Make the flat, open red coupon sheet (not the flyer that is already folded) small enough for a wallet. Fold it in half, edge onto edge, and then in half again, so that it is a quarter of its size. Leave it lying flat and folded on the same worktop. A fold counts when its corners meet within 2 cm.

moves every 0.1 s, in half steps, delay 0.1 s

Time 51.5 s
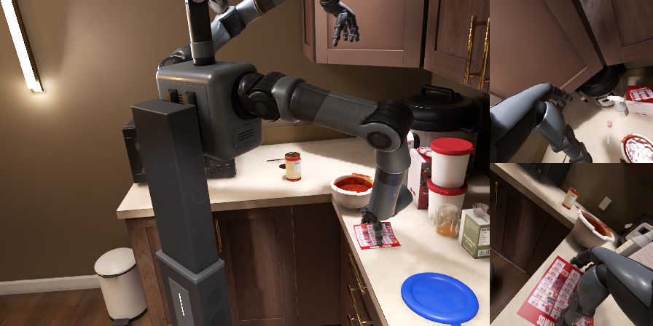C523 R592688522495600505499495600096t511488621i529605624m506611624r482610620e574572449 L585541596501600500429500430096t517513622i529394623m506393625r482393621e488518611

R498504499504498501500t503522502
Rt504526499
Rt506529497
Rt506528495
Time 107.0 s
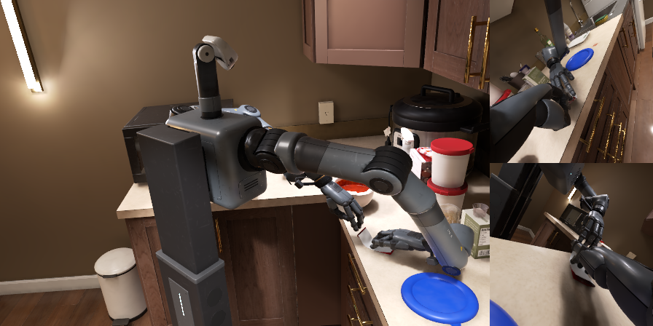C523 R598695495470592527443460572000t558603574i529606623m506611624r482606620e575598448 L566679526506600493423509563010t529419590i529393623m506393625r482396621e494609616

hold
Li501492496m500490498r499492498
Li501490495m500482494r498482493
Li501489494m500482494r498483493
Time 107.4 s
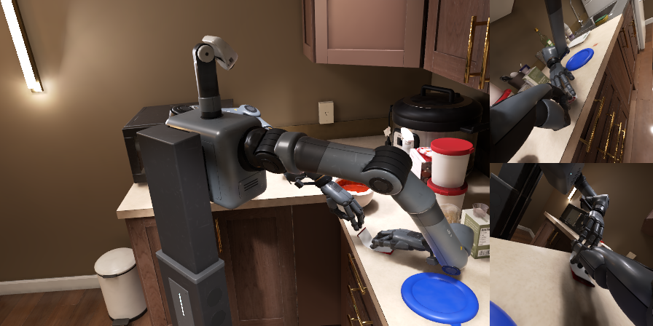C523 R598695495470592527443460572000t558603574i529606623m506611624r482606620e575598448 L566678526506600493423509563014t529419589i530388621m506387624r482391620e494609616

Li501487492m500484493r498484491
Li501487492m500489495r499489494
Lm500492496
Lm500494497
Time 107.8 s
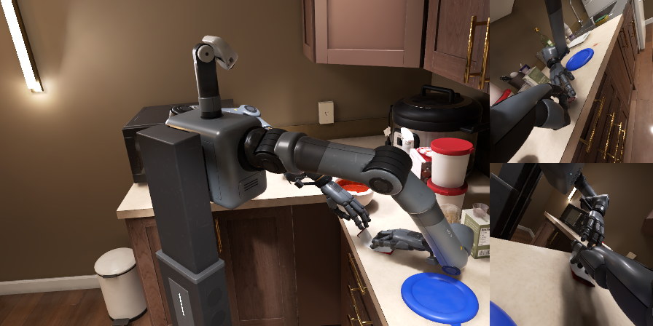C523 R598695495470592527443460572000t558603574i529606623m506611624r482606620e575598448 L566678526506600493423509563031t529418588i531372611m506367616r480370610e494609616

Lm500495498
Lt499500502m500495498
hold
Lt499500502
hold
L500504500t500500501
L502516501e501506496
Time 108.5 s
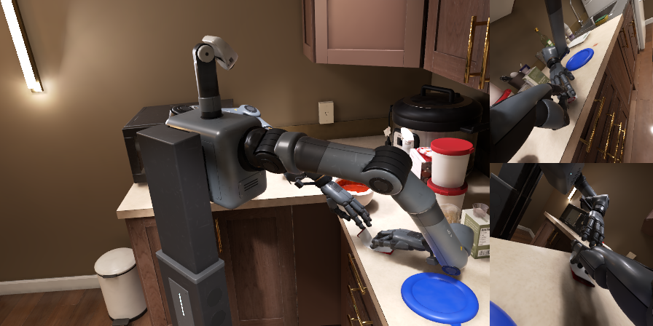C523 R598695495470592527443460572000t558603574i529606623m506611624r482606620e575598448 L566678526506600493423509563036t528418590i532370610m506359612r480369610e494609616

L503530503501500498500e497518497
L499536508497500497500e488532502
L492536510496500494500e477542508
L489534511495500491500e470548512
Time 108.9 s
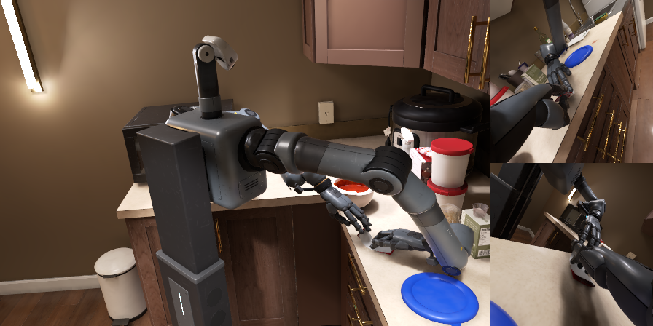C523 R598695495470591527443460572000t558603574i529606623m506611624r482606620e575598448 L566685527507599492423511563036t528418591i532370610m506359612r480369610e493613616

L488530508493500491500
L490528509490500492500
L493526508490500492500
L493528506491498490500
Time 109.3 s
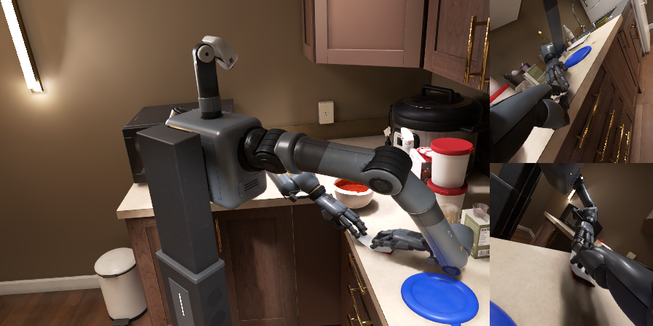C523 R598695495470592527443460572000t558603574i529606623m506611624r482606620e575598448 L563691529514598487424519562036t528418591i532370610m506359612r480369610e485623618

L494528504491500490500
L494526504493500491500
L496524505494500493500
L497522501495500496500
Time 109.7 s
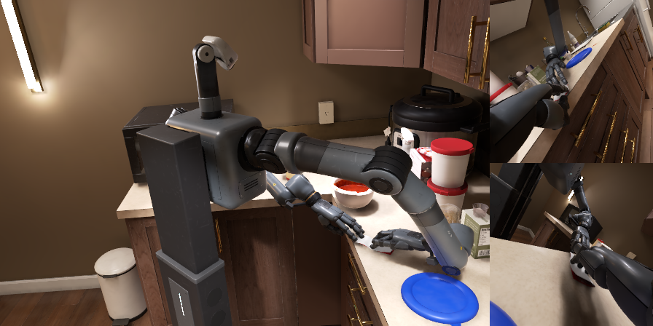C523 R598695495470592527443460572000t558603574i529606623m506611624r482606620e575598448 L562697530521596481425528560036t528418591i532370610m506359612r480369610e477634618

L500518500497500497500
hold
L500508500r500501500
Lr500502500
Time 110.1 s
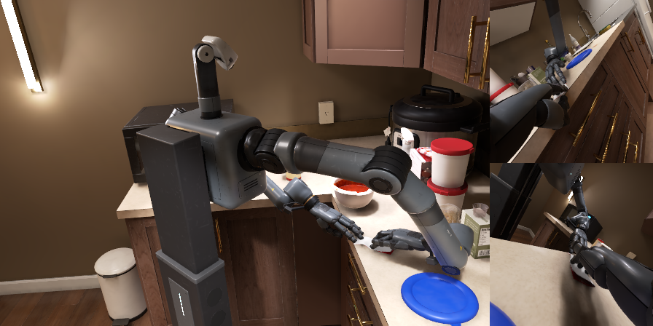C523 R598695495470592527443460572000t558603574i529606623m506610624r482606620e575598448 L562699530524595478427532560038t528418591i532368608m506358611r480368609e473639617

hold
Ri501507497m500509498r499509498 Lr500503501
Ri501513494m500518493r498517493 Lr500503502
Ri501512494m500518493r498517492 Lr500502503
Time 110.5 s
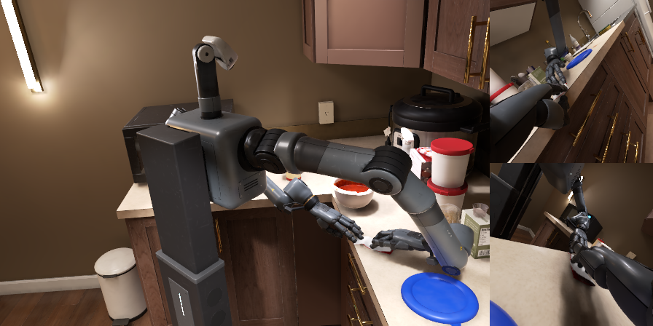C523 R598695495470592527443460572000t558603574i529608623m506612623r482608620e575598448 L562699530524595478427532560038t528418591i532368608m506358611r480369608e473639617

Ri501511494m500513494r499515492 Lr501506506
Ri501510493m500508497
Ri501510493m500506498r499505497 Lr501505505
Rm500505498 Lr500504503
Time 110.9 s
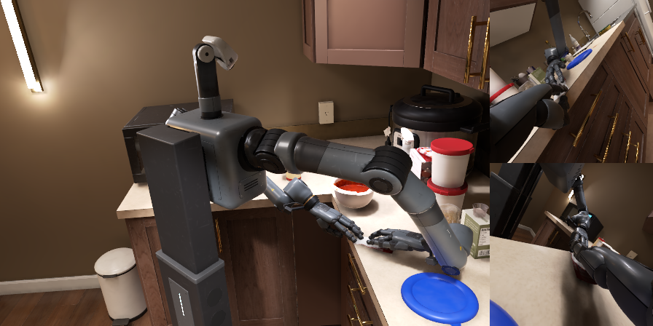C523 R598696495471592526442462572009t558603574i531624614m506634615r480630610e575598448 L562699530525594478427533560037t528418591i532369609m506359612r480370611e472639617

Rm500505498 Lr500503502
Rm500505498 Lr500497497
Ri500501499 Lr499494494
Rm500501499 Lr499494494
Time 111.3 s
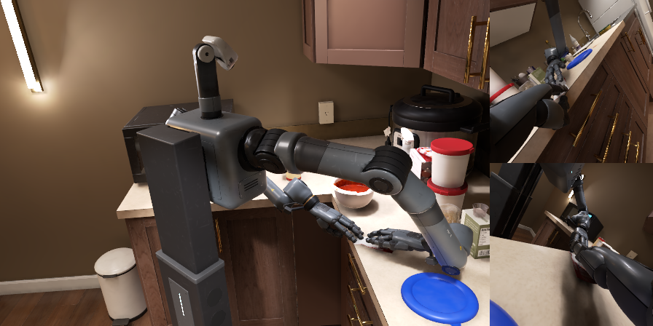C523 R598696495471592526442462572015t558603574i532629611m506640613r480631609e575598448 L562699530525594478427533560037t528418591i532369609m506359612r480369610e472640617

Lr500498497
Ri500503498 Lr500503502
R504500500500498500500 Lr501505504
R516500498499490497500i500502498
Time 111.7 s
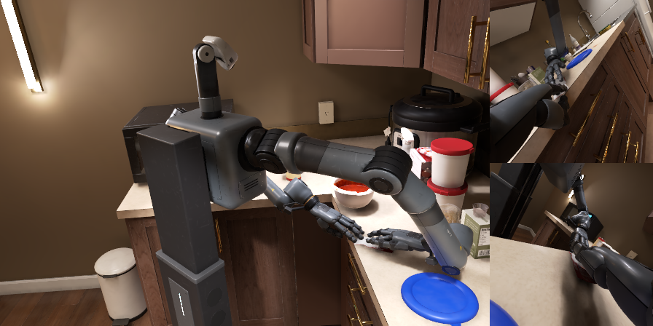C523 R598696495471592526442462572015t558603574i532629611m506641612r480631609e575598448 L562699530524595478427532560038t528418591i532368608m506358611r479366606e473639617

R530500495496480494500
R537502493495476491500 Lr500501502
R538502491495476491500 Lr500502503
R533500487494484493500 Lr500503503
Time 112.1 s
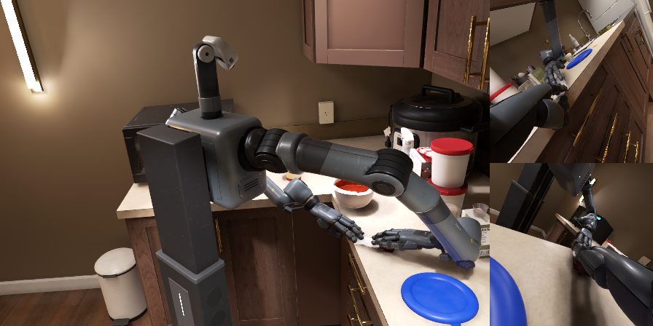C523 R605696494472594519431466564016t558603574i532630609m506641612r480631609e577601452 L562699530524595478427532560038t528418591i532368608m506358611r479368609e473639617

R529502481492494493500 Lr500504503
R523506479494500493500 Lr500503501
R519508484496500494500 Lr500501499
R514512491 Lr500500498
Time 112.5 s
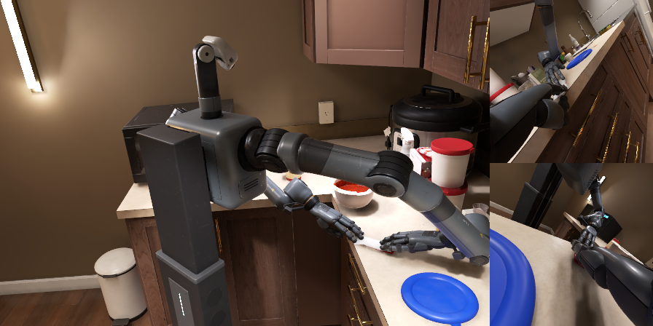C523 R611697490476596514426473562016t558603574i532630609m506641612r480631609e579604455 L562699530524595478427532560038t528418591i532368608m506358611r480369609e473639617

R509514495499500497500 Lr500501500
R503510497 Lr500502501
Lr500502502
Lr500504505
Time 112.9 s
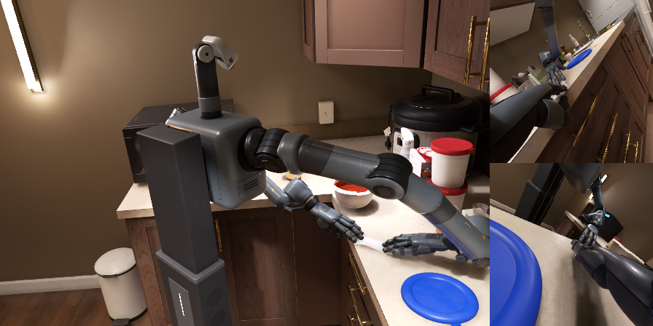C523 R612698489477596514426473561017t558603574i532631609m506643611r479633607e579606456 L562699530524595478427532560038t528418591i532368608m506358611r480369608e473639617

Lr501506506
L500504500r501506506
L499494502504500506500r501506504
L496484505507500509500r501505503
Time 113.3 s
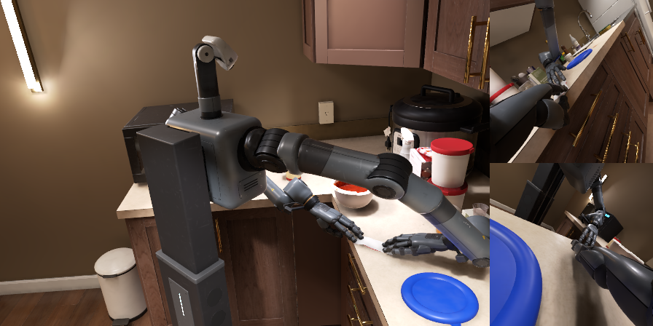C523 R612698489477596514426473561017t558603574i532631609m506642611r479633607e579606456 L562699530524595479426532560037t528418591i532369609m506359612r480370611e473639617

L489480511510500513500r500498498
L486478514511500515500r499494494
L486480514513500516500r499495495e541426516
L489484511515500517500r500499499e542428508
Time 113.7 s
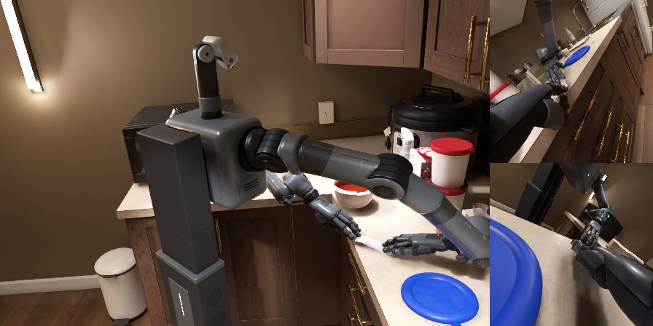C523 R612698489477596514426473561017t558603574i532631609m506643610r479633607e579606456 L559694532515598486424521562037t528418591i532370610m506359612r480369609e478630620

L493492506510500513500r500501501
hold
hold
hold
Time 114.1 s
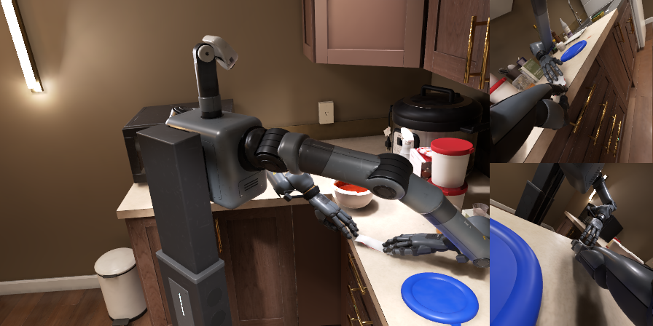C523 R612698489477596514426473561017t558603574i532631609m506643610r479633607e579606456 L558693533509599491423512563037t528418591i532370610m506359612r480369609e483620621

hold
Lt501511512
Lt505524522
Lt506532524
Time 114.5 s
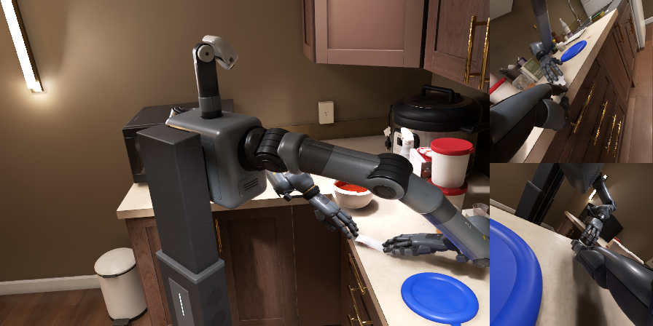C523 R612698489477596514426473561017t558603574i532631609m506643610r479633607e579606456 L558693534509599491423512563042t528423598i532370610m506359612r480369609e483620621

Lt510533517
Lt514535510
Lt516540505
Lt518537500
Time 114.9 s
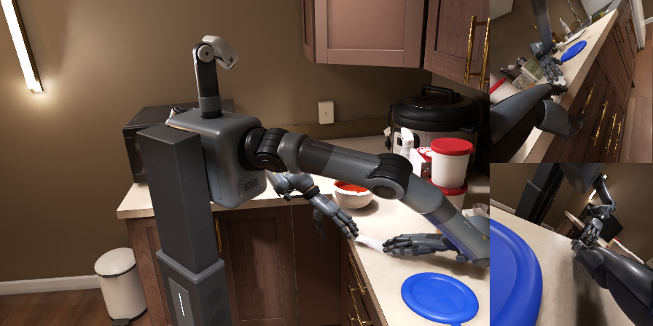C523 R612698489477596514426473561017t558603574i532631609m506643610r479633607e579606456 L558693534509599491423512563085t542466621i532370610m506359612r480369609e483620621

Lt519528495
Lt519521492
Lt518511490
Lt518504490
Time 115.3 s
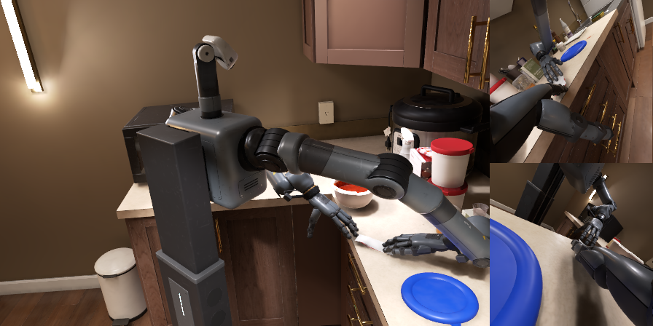C523 R612698489477596514426473561017t558603574i532631609m506643610r479633607e579606456 L558693534509599491423512563096t563500617i532370610m506359612r480369609e483620621

Lt517499490
Lt516497489
L496500505503500503500t515495488
L490502509505500504500t514494488
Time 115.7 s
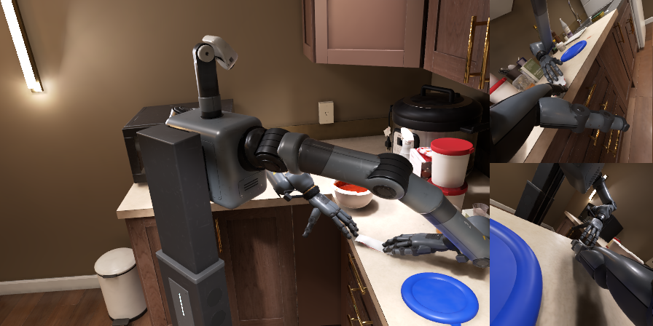C523 R612698489477596514426473561017t558603574i532631609m506643610r479633607e579606456 L558693534509599491423512563096t586504604i532370610m506359612r480369609e483620621

L493502506503500503500t514494487
Lt513494486
Lt512494485
Lt510493485
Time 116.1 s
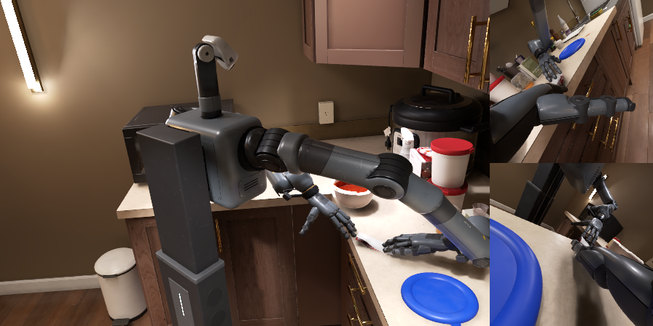C523 R612698489477596514426473561017t558603574i532631609m506643610r479633607e579606456 L556693535506600494423509563096t607495584i532370610m506359612r480369609e484618622

Lt509493484
Lt508493483
Lt507493483
Lt506492483
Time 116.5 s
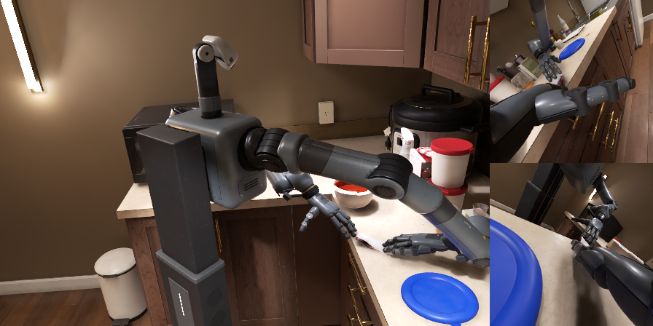C523 R612698489477596514426473561017t558603574i532631609m506643610r479633607e579606456 L556693535506600494423509563096t619485563i532370610m506359612r480369609e484618622

Lt505491483
hold
hold
hold
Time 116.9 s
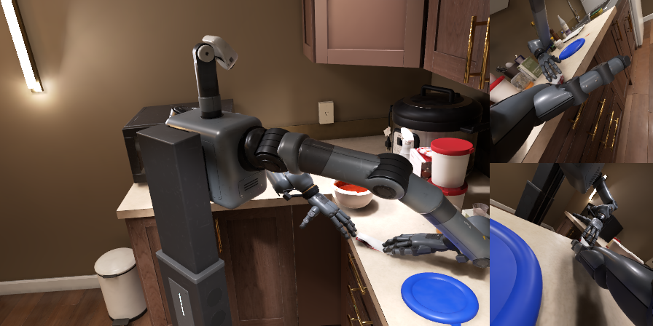C523 R612698489477596514426473561017t558603574i532631609m506643610r479633607e579606456 L556693535506600494423509563095t625476544i532370610m506359612r480369609e484618622

L482504497494500493500
L464512494488500487500
L461526491485500483500
L468536487485500483500
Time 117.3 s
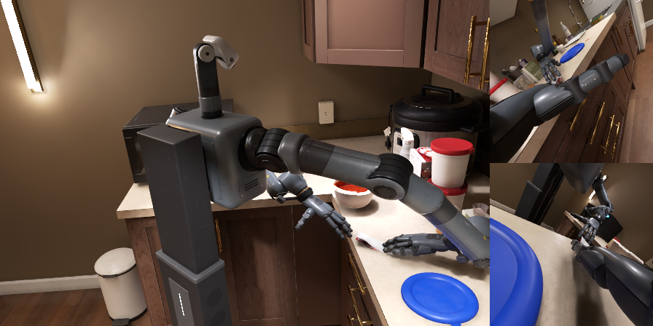C523 R612698489477596514426473561017t558603574i532631609m506643610r479633607e579606456 L552695534513598488424518562094t625475544i532370610m506359612r480369609e477625624

L483544484485500483500
R499506497 L491548484487500484500
R486506499 L497548481487500484500
R473504498 L499546480486500486500
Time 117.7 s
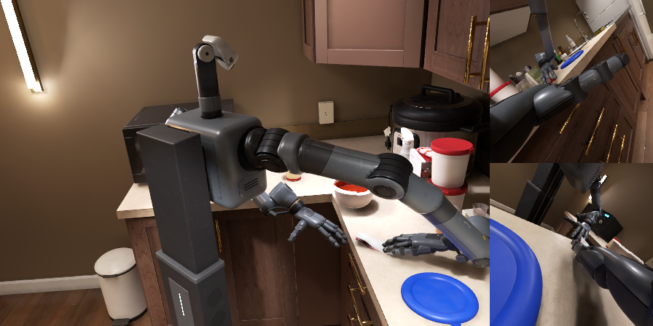C523 R612698489477596514426473561017t558603574i532631609m506642611r479633607e579606456 L549703531523595479426531560094t625475544i532370610m506359612r480369609e462643620

R464504499 L503540477488500487500
R462504498 L506532474490500487500
R460506497 L510522474493500491500
R461506500 L514512475496498494500
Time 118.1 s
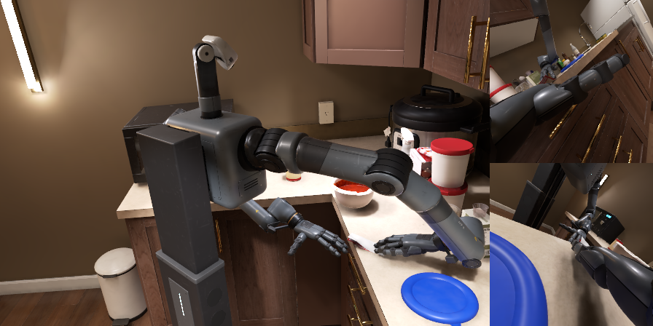C523 R606698489477596514426473562017t558603574i532631609m506642611r479633607e577601452 L550712526533590470430544556094t625475544i532370610m506359612r480369609e452656608

R461504500 L510504485
R462504498
R464504499
R468504498
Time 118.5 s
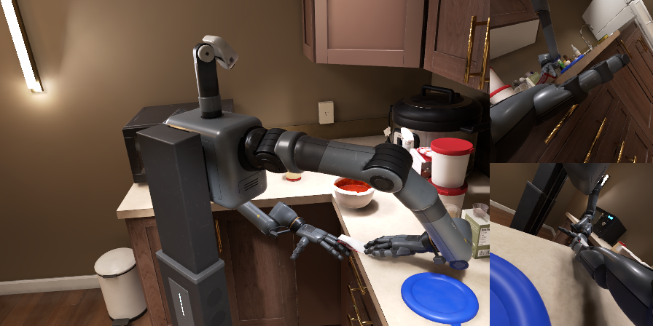C523 R598698489477596514426473562017t558603574i532631609m506642611r479633607e575597449 L552713522535588469431547555094t625475544i532370610m506359612r480369609e451660603

R481504499
R492504499
hold
hold
hold
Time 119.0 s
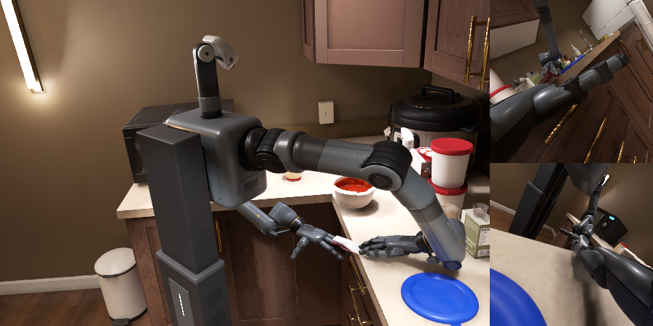C523 R594698489477596514426473562017t558603574i532631609m506642611r479633607e574595447 L551713522535588469431547555094t625475544i532370610m506359612r480369609e451660603

hold
hold
L499498502
hold
L498500499
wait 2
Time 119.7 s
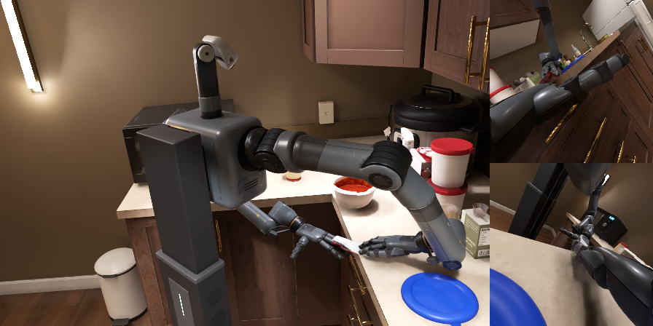C523 R594698489477596514426473562017t558603574i532631609m506642611r479633607e574595447 L551713523535588469431547555094t625475544i532370610m506359612r480369609e450659603

L502484501501500503500
L502470501503500503500
L499466502503500503500
L499468502503500503500
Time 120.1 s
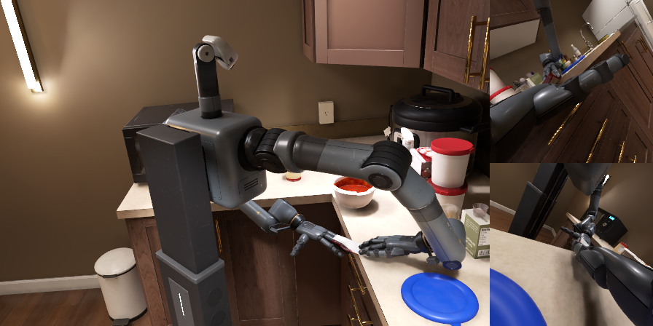C523 R594698489477596514426473562017t558603574i532631609m506642611r479633607e574595447 L551710522534589470430546555094t625475544i532370610m506359612r480369609e452657606

L501468503502500505500
L503470499504502506500
L503472497505502504500e535470525
L506472496503500503500
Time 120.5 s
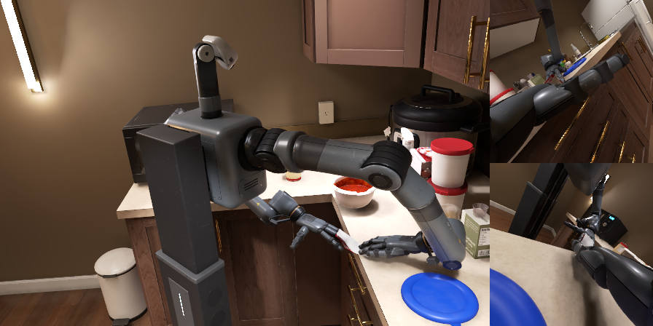C523 R594698489477596514426473562017t558603574i532631609m506642611r479633607e574595447 L551703523532590472429543556094t625475544i532370610m506359612r480369609e457652611

L511476494502500505500
L515480489505500504500
L517488485
L517494485
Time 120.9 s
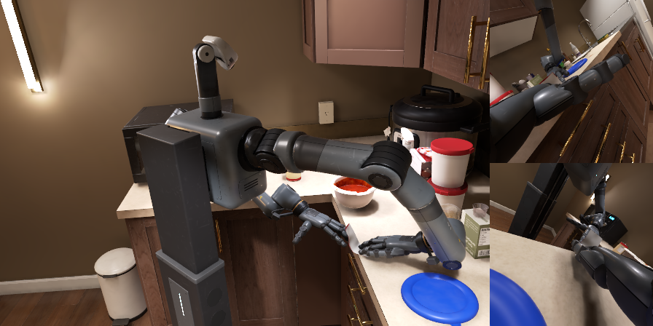C523 R594698489477596514426473562017t558603574i532631609m506642611r479633607e574595447 L553698521528593475428538558094t625475544i532370610m506359612r480369609e465647614

L515498489
L513498490
L509500495
hold
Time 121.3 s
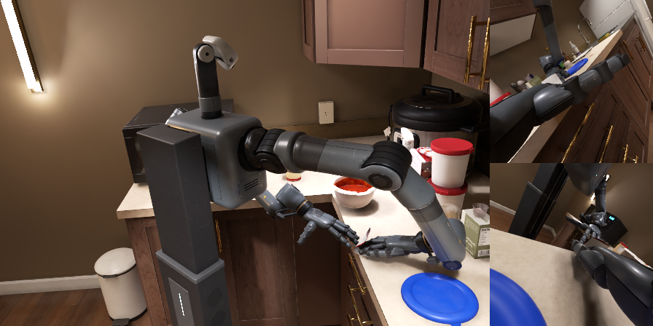C523 R594698489477596514426473561017t558603574i532631609m506642611r479633607e574595447 L556697518528593475428538558094t625475544i532370610m506359612r480369609e468647612

L500500500
hold
R502504501 L499498502499500502500
R515504500 L492494510501500503500
R528504500 L484488517503500503500
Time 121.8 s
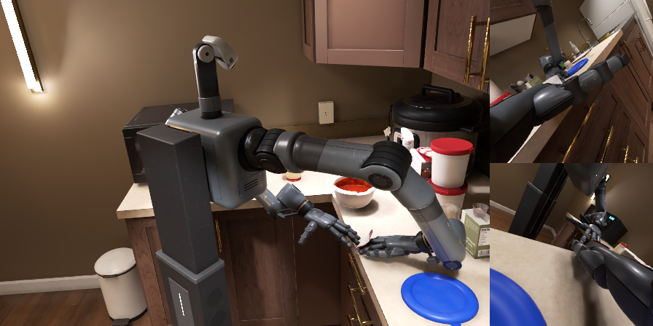C523 R594698489477596514426473561017t558603574i532631609m506642611r479633607e574595447 L557697518528593475428538558094t625475544i532370610m506359612r480369609e469647612

R537504500 L483480521504500506500
R540504501 L487476523507500509500
R540504501 L496468522511500511500
R539506500 L502464522512500513500
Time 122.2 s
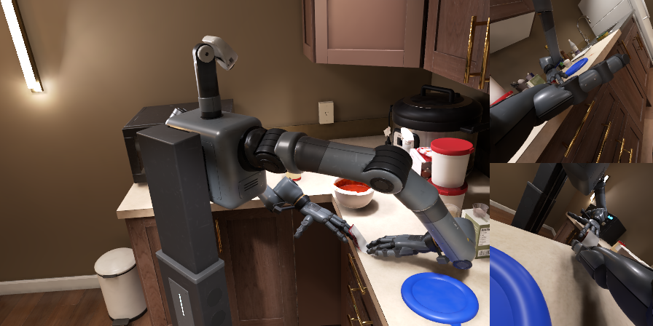C523 R600698489477596514426473561017t558603574i532631609m506642611r479633607e576599450 L553693522525594477427534559094t625475544i532370610m506359612r480369609e470640617

R537506500 L505462519511500515500e551416523
R533504498 L510462519513500516500e551412518
R520504499 L515464521515500517500e551412507
L517464517513502516500e548414500
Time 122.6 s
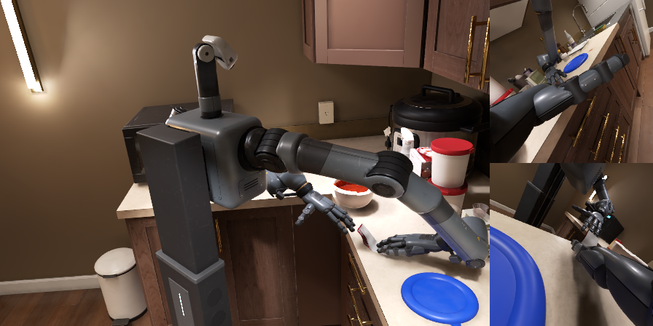C523 R609698489477596514426473561017t558603574i532631609m506643610r479633607e578604454 L554685527514598487423519562094t625475544i532370610m506359612r480369609e480624622

L516466515512502513500e541420495
L514472514511500511500
L510484508506500507500
hold
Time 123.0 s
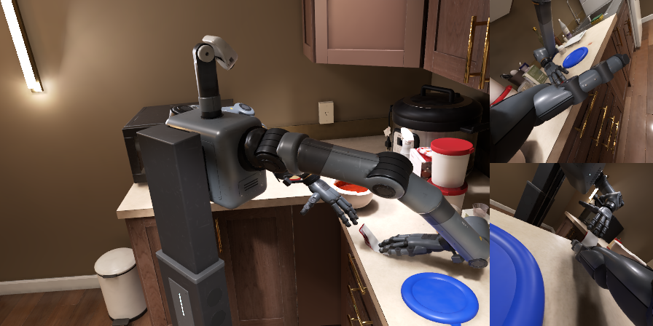C523 R609698489477596514426473561017t558603574i532631609m506643610r479633607e578604454 L556678531504600496423505563094t625475544i532370610m506359612r480369609e488607622

hold
L500500500
L503498499502500501500
L511482494504500506500
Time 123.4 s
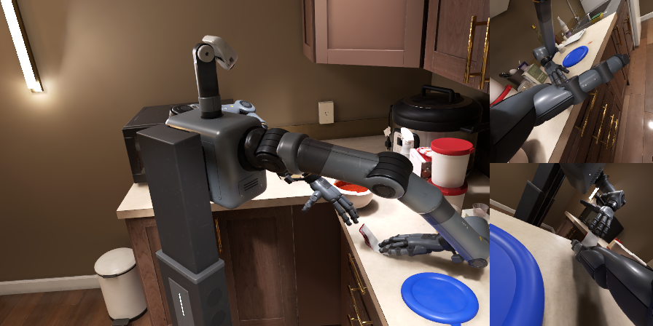C523 R609698489477596514426473561017t558603574i532631609m506643610r479633607e578604454 L557677532502600497423504563094t625475544i532370610m506359612r480369609e489605621

L520468487507500509500
L536468475509498510500
L544480466509500510500
L541502467508500507500
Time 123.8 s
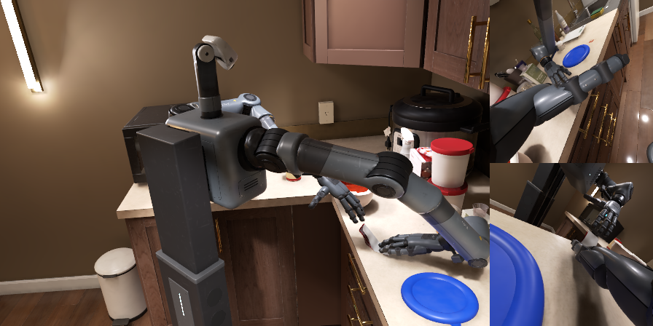C523 R609698489477596514426473561017t558603574i532631609m506642611r479633607e578604454 L562671528496600503422495563094t625475544i532370610m506359612r480369609e496598616

L534522473
L521534485
L506538496499500497500
L496538505497500497500
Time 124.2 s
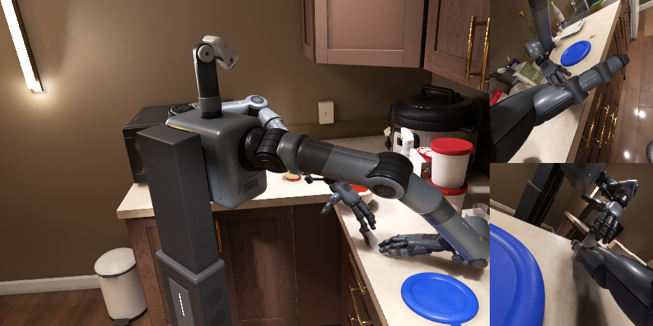C523 R610698489477596514426473561017t558603574i532631609m506643610r479633607e578604454 L568676523493600505423491563094t625475544i532370610m506359612r480369609e502598606

L493536508496500494500e489526513
L490534509492500493500
L488530508491500490500
L488528508489500489500
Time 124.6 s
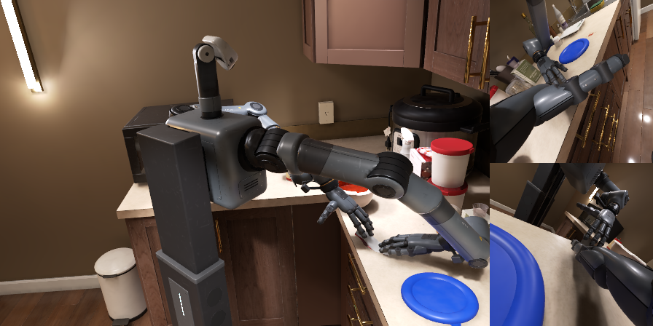C523 R609698489477596514426473561017t558603574i532631609m506643610r479633607e578604454 L567684524498600501422498563094t625475544i532370610m506359612r480369609e500605608

L491526507489500489500
L493526508490500487500
L491528505490500487500
L493528506489500489500
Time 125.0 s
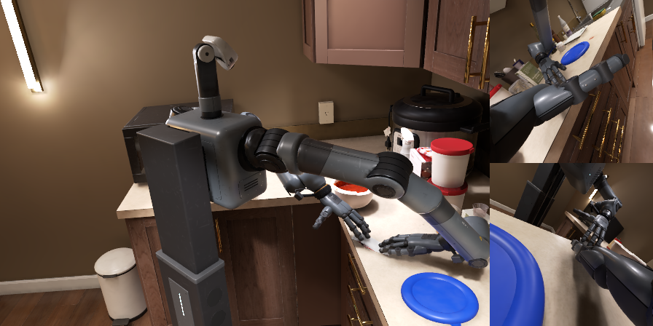C523 R609698489477596514426473561017t558603574i532631609m506643610r479633607e578604454 L565690525507600493423510563094t625475544i532370610m506359612r480369609e493616613

L493526506489500489500
L496524505491500490500
L497522501493500491500
L498522499493500491500
